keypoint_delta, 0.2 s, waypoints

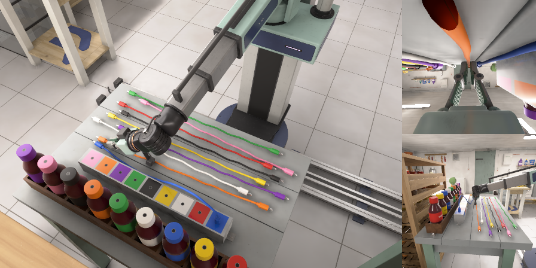R -303 846 601, -73 57 37, -45 0 -89, 5. Base. Camera 1666, -1 80 60, 100 1 0

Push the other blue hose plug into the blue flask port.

R506496511498500496502500504 B500500500
